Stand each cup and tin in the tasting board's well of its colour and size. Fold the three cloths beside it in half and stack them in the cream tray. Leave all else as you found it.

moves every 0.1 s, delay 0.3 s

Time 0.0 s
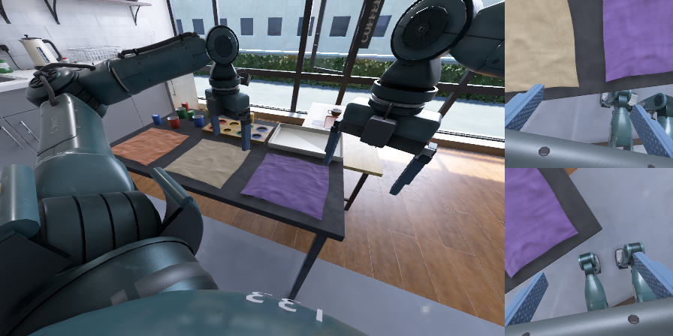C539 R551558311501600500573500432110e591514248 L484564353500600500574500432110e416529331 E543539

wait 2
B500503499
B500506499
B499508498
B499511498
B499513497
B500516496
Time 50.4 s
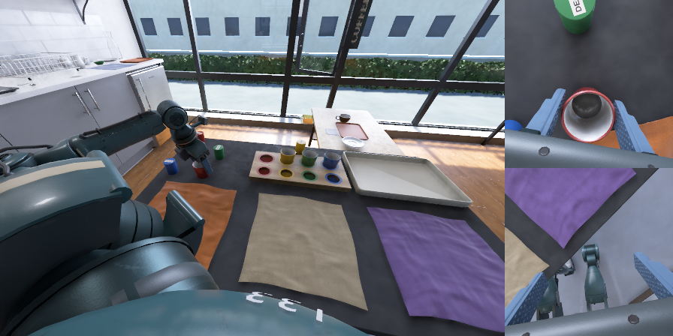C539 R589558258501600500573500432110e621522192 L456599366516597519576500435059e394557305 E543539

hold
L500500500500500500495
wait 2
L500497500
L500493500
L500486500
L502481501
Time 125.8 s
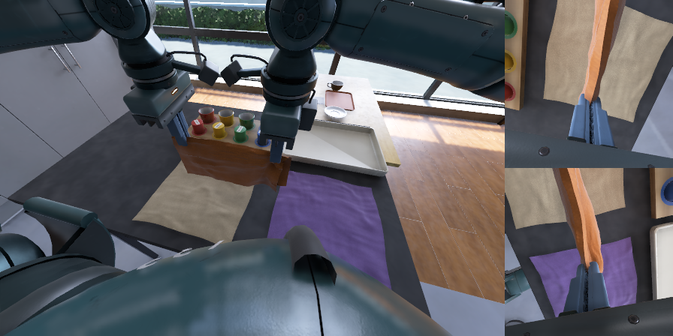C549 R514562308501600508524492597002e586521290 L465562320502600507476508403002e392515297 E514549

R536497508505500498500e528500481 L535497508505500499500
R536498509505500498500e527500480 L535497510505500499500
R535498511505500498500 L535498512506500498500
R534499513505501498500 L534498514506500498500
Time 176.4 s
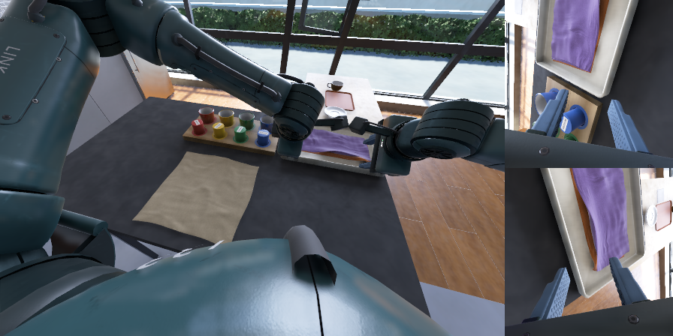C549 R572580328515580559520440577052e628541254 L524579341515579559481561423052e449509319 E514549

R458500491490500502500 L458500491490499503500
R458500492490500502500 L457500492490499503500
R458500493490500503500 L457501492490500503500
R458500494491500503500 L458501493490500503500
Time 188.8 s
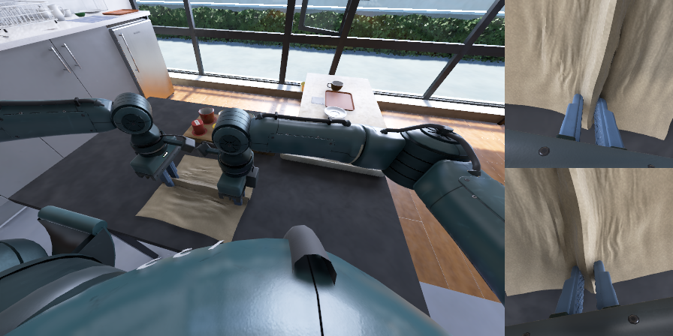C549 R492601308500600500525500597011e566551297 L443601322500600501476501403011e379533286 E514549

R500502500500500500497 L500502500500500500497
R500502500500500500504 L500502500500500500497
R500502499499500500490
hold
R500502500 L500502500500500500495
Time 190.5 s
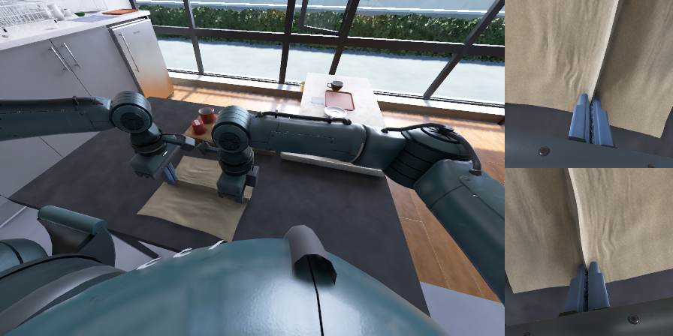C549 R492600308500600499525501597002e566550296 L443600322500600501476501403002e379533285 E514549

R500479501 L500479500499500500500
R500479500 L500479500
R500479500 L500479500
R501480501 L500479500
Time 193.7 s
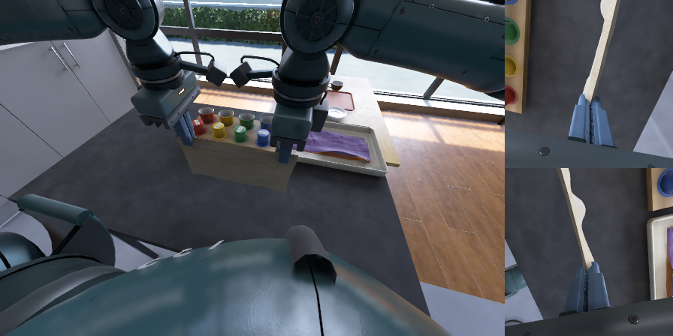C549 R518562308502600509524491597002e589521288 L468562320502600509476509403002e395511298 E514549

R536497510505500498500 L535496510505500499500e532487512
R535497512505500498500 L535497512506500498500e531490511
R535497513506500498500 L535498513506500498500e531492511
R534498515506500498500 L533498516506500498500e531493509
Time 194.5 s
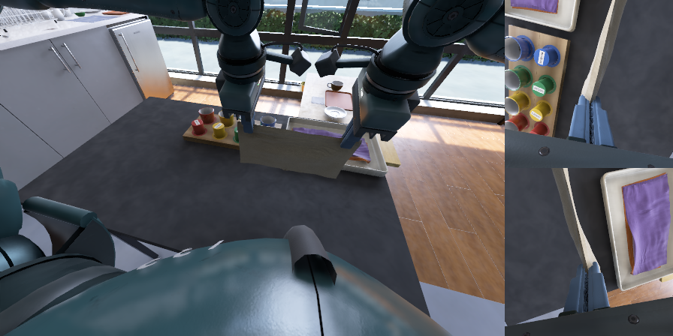C549 R549559316506597524523475594002e612523272 L500559329506597524476525406002e422500310 E514549

R531499521506500498500 L530499521507500498500
R530499522506501498500 L530499523507500498500
R529499524506501498500 L529499524506500499500
R528499525506500498500 L527499525506500498500e527502501
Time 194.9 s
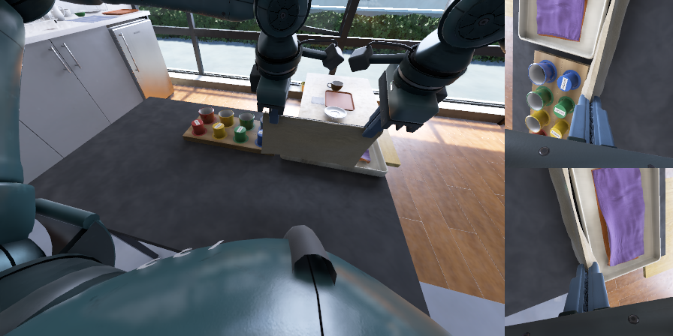C549 R564559325508594532522467592002e619526265 L514559337508594532476533409002e436499313 E514549

R527499527507500498500 L526499527507500498500e525502500
R525499528507500498500 L524499529507500498500e524505501
R523500530507500498500 L523500531507500498500
R520502532507500498500 L520501532507500498500
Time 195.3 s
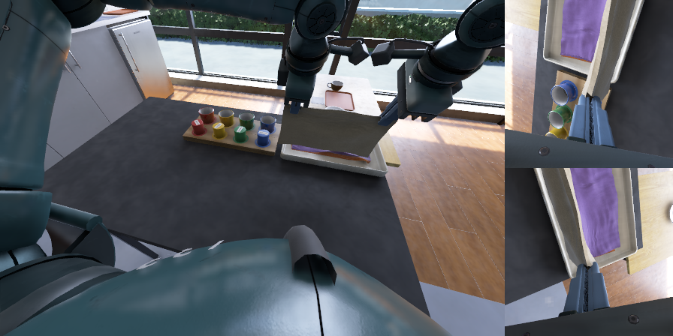C549 R577558335510591540522459588002e622528262 L527558348510591541477542412002e448501314 E514549

R518503533507500498500 L518502533507500498500
R516504533507500498500 L516504534507500498500
R514506534507500499500 L515506535507501498500
R512507535506500499500 L512508535506501499500e518514501
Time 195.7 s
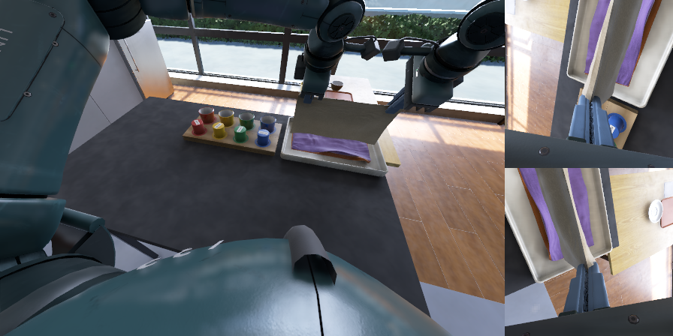C549 R587558349513586549521449584002e622530262 L538558361512586549479551417002e459504315 E514549

R510508534506500498500 L509508534506500499500e517513500
R507507529506500498500 L507506530506500498500
R504506523504500499500 L505505524505500499500
R502503515503500500500 L503503515
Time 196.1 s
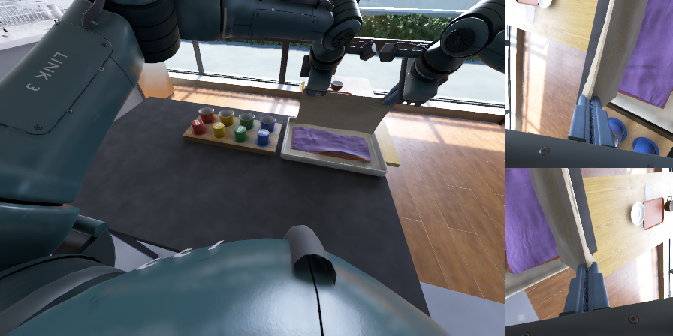C549 R594561364514581557519442579002e619533267 L544561376514581557480559422002e467511316 E514549

R501502508 L501502509502500499500
R500501504 L501501504501500499500
hold
hold
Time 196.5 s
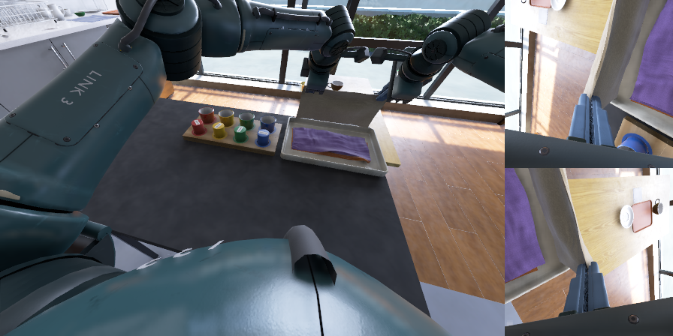C549 R596563374516577562519436575002e615535272 L546563387515577562480564425002e473516317 E514549

hold
hold
hold
hold
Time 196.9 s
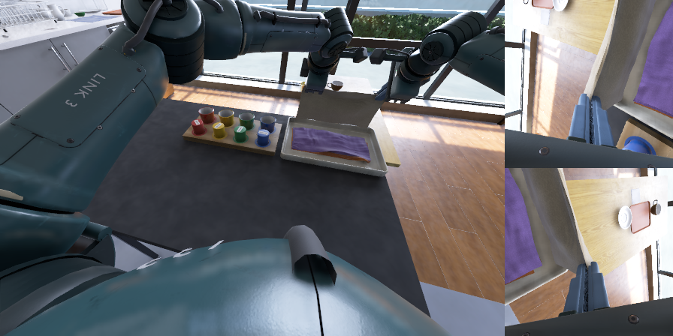C549 R596564376516577562518436575002e614535272 L547564388515576563481564426002e473517317 E514549

hold
hold
hold
hold
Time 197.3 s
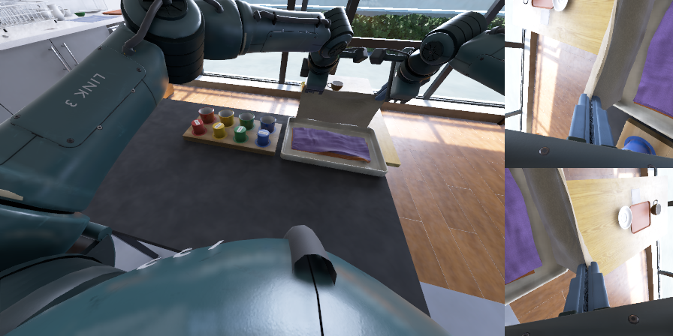C549 R596564376516577562519436575002e615535272 L547564388515576563481564426002e473517317 E514549

hold
hold
hold
hold
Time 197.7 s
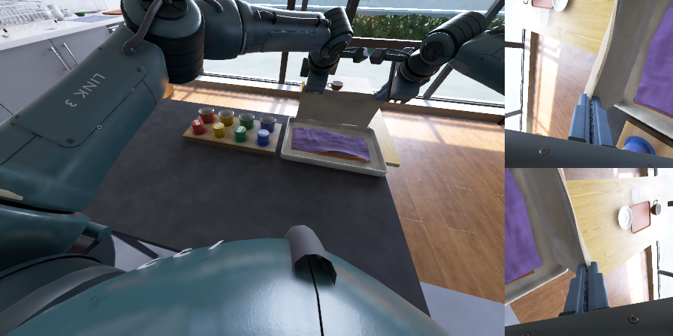C549 R596564375516577562519436575002e615535272 L547564388515576563481564426002e473517317 E514549

R500501499 L500501500
R500503498 L499503499
R499506497 L499506497
R499508496 L499508496
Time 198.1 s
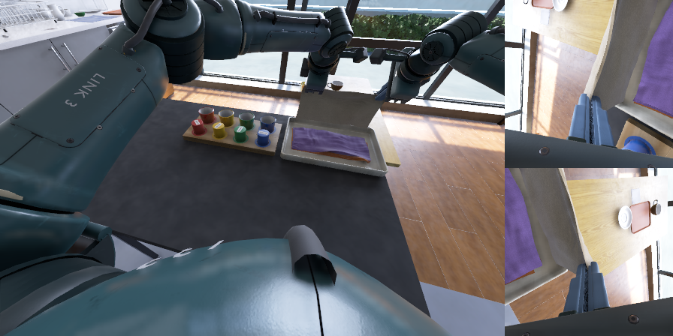C549 R596564375516577562519436575002e615535272 L547564388515576563481564426002e473517317 E514549

R498511494501500500500 L499511494
R498513492 L498514492
R498513491 L498514491500500499500
R497513491501500500500 L498513491
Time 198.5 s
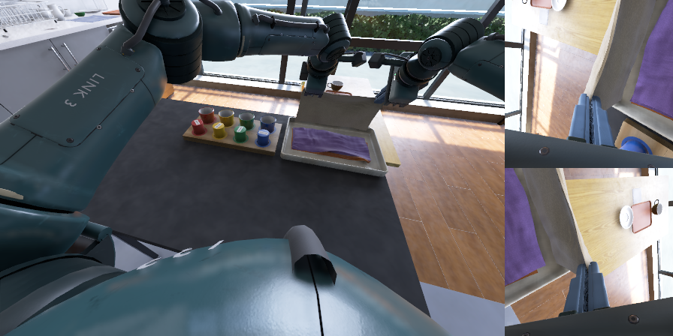C549 R596566374516577562519436575002e616537271 L546566387515576563481564426002e472517317 E514549

R498513490 L497513490e496497501
R498513490501500500500 L497513490501500500500
R497512490502500500500 L497512489502500500500
R497512489 L497512489
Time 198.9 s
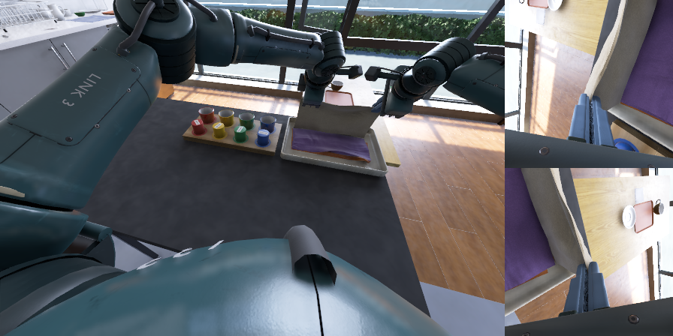C549 R595572370516576563518435574002e618539268 L546572383516576563482565426002e470518318 E514549

R497511488501500500500 L497511488501500499500
R497510488501500499500 L497511488501500499500
R497511488502500499500 L496511489502500500500
R497512488 L497511488
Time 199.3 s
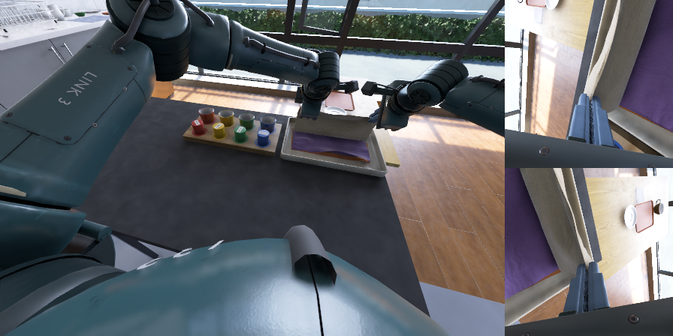C549 R594578366516575565519433572002e621542264 L544578378516575564482566428002e468517319 E514549

R497511488501500500500 L497511488501500500500
R497510489501500500500 L497511488501500499500
R497510489502500500500 L497511488502500499500e500498499
R497510488502500499500e505501491 L496510488
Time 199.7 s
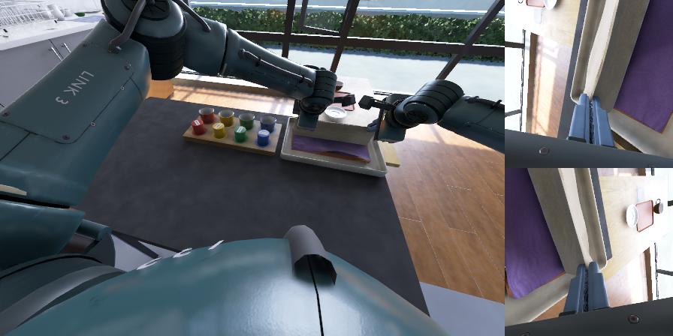C549 R592583360517573566518432571002e624545260 L543582373517573566482568429002e466517319 E514549

R497511487 L497510487501500500500
R497510487501500500500 L496510488501500500500
R497510487501500500500 L497510487
R497509487 L497509487501500500500
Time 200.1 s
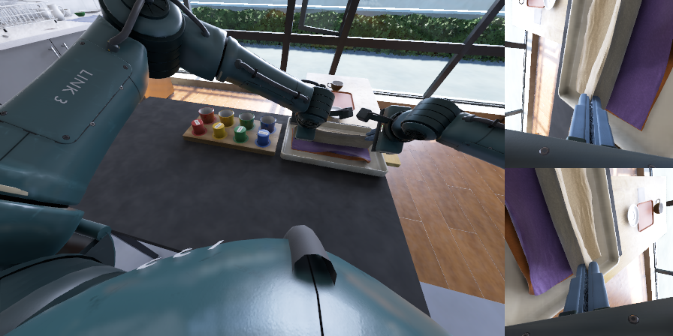C549 R591587355517571568518430569002e626546257 L542587368517571568483570431002e465516319 E514549

R497508489501500500500 L497508489
R497506492 L498506492
R498504495 L498504494
R500502497 L499503496
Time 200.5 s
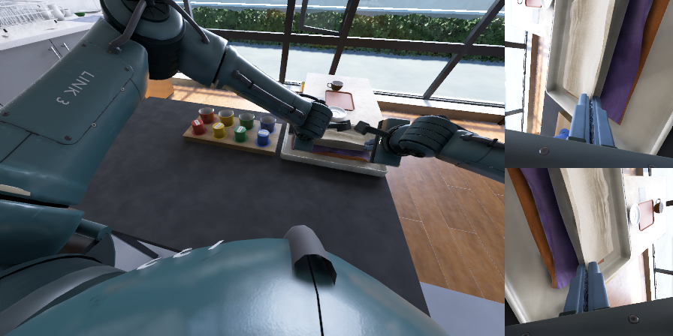C549 R590591349517570569517429568002e627548253 L540591362517570569483571432002e465517319 E514549

R500501498
L500500500
hold
hold
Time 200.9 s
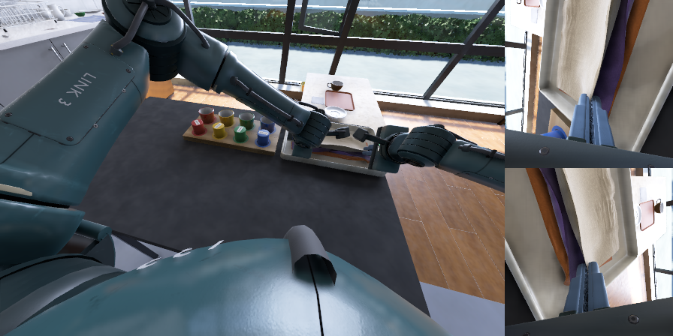C549 R589593347517570570517428568002e628549251 L540593359517570569483571432002e465517319 E514549

R500499501500500499512 L500499501501500500512
R501498502500500499520 L500498502501500500520
R501497503 L501497503
R500497502 L501497502
R500496500 L500497500
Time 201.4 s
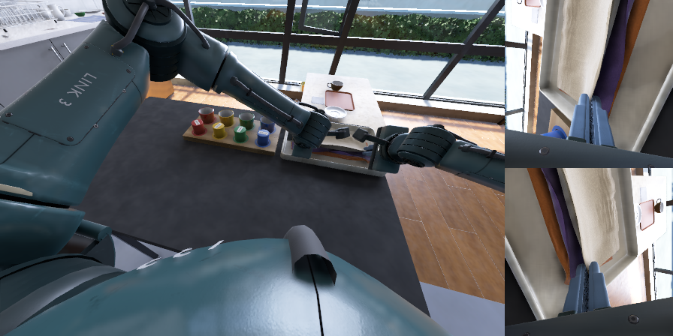C549 R589593347518570569517428568007e628549251 L540593359517570570483572433006e465517319 E514549

R500495498 L499496497
R499494495 L499494495
R498493493 L498492493
R498491491 L498491491e498490497
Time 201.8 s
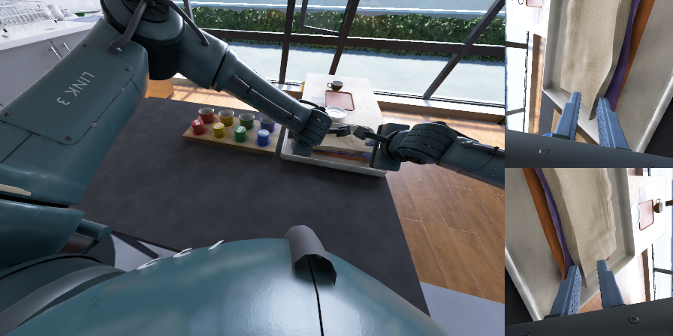C549 R589592347518570569517428568022e628548252 L540592360517570570483572433022e465517319 E514549

R497490490 L498490491e498489496
R497490490 L497490490e497490497
R497489490 L496489490e496491497
R497489490 L497490489e496491497
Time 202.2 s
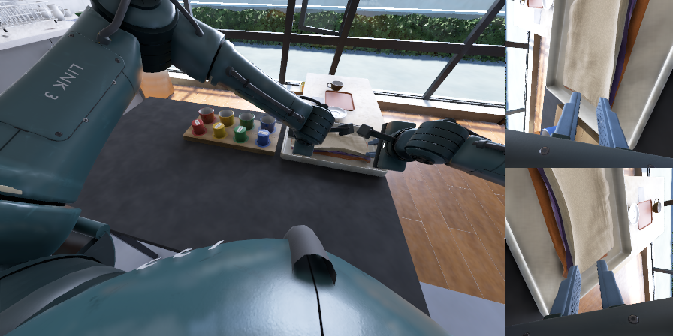C549 R588588344518570570517428568022e629547250 L539588356518569570483572433022e464514318 E514549

R498491490 L498491490
R499494494 L499494494
hold
hold
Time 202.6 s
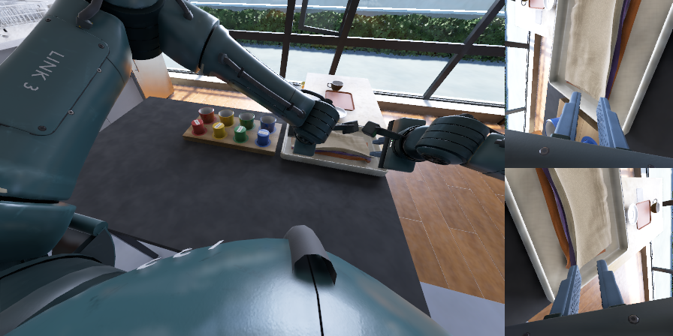C549 R587584339518570570517428568022e630545248 L538583352518569570483572433022e463509317 E514549

hold
R499500501500500501497 L498499498499500500503
R497501503499500501500 L496498496498500500511
R493501505497500501493 L492495492496500501500
R491501507495500501490 L487493488494500502513
